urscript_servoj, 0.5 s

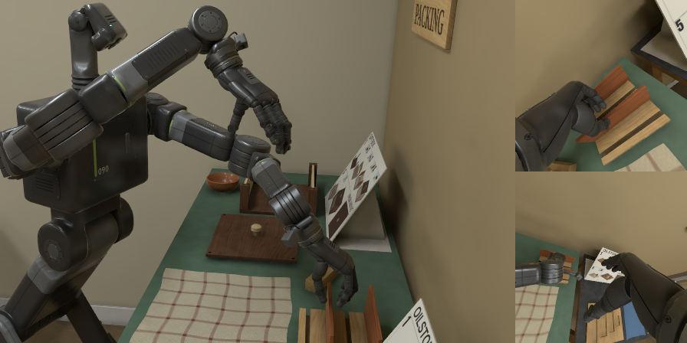R joints 115 27 -74 84 -103 99 -126, 522 -110 477, 0 0 -100, 100 0 0, 96, tips 15 -12 123, 21 106 124, 4 106 125, -13 107 122, -28 104 102. L joints 79 1 -82 50 42 -72 69, 656 5 119, -1 0 -100, -97 -25 1, 20, tips 15 -29 124, 21 -64 126, 4 -64 125, -13 -65 121, -28 -67 109. Torso joints 338. Base. Camera 994 -1031 766, -43 84 -32, 89 46 3
servoj([2.0027, 0.4728, -1.2887, 1.4658, -1.7960, 1.7232, -2.1976]) # right
rq_move(0) # right
set_thumb([0.015, -0.012, 0.123]) # right
set_index([0.021, 0.106, 0.124]) # right
set_middle([0.004, 0.106, 0.125]) # right
set_ring([-0.013, 0.107, 0.122]) # right
set_little([-0.028, 0.104, 0.102]) # right
servoj([1.3711, 0.0195, -1.4364, 0.8784, 0.7322, -1.2617, 1.2071]) # left
rq_move(202) # left
set_thumb([0.015, -0.029, 0.124]) # left
set_index([0.021, -0.064, 0.126]) # left
set_middle([0.004, -0.064, 0.125]) # left
set_ring([-0.013, -0.065, 0.121]) # left
set_little([-0.028, -0.067, 0.109]) # left
set_torso([0.338])
set_base([0.000, 0.000, 0.0000])

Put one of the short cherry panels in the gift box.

servoj([1.3657, 0.0260, -1.4372, 0.8843, 0.7291, -1.2583, 1.2092]) # left
set_little([-0.028, -0.066, 0.109]) # left
set_base([0.000, 0.000, -0.0003])
